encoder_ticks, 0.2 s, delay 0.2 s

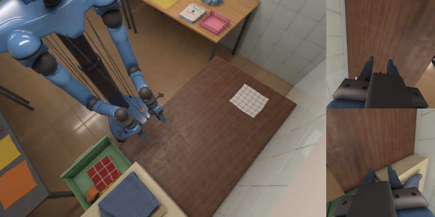R joints -15 13 109 -6 -91 -78, 589 -95 235, 53 4 -85, 85 2 53, 40. L joints -21 14 108 -9 -91 -71, 586 65 234, 53 -3 -85, -85 -2 -53, 40. Torso joints 746. Base. Camera 928 -145 1232, -35 24 -90, 70 71 -8
1872,2195,3294,1985,1016,1159,40,1812,2208,3274,1941,1015,1235,40,746,0,0,2048

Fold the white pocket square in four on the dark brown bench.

1876,2193,3297,1989,1016,1157,40,1807,2209,3274,1937,1013,1237,40,747,6,23,2049
